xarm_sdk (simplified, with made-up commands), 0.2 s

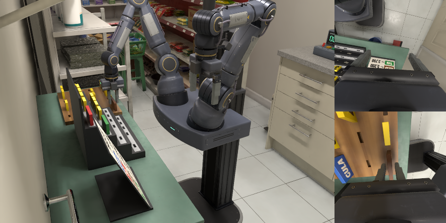R 324 -293 61, 0 0 -100, -99 11 0, 26. L 240 360 331, 0 0 -100, 0 100 0, 110. Base. Camera 788 1098 724, -44 -78 -45, -87 49 0
right.set_servo_cartesian([323.6, -293.2, 61.1, -179.9, 0.2, -96.1])
right.set_gripper_position(200)
left.set_servo_cartesian([240.3, 360.1, 330.9, -180.0, -0.1, -180.0])
left.set_gripper_position(850)
base.move(0.0, 0.0, 0.0)

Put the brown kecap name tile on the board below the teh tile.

right.set_servo_cartesian([323.3, -293.6, 60.4, -179.9, 0.2, -96.1])
right.set_gripper_position(0)
left.set_servo_cartesian([240.4, 360.0, 330.9, -180.0, -0.1, -180.0])
base.move(-0.1, -0.2, 0.0)
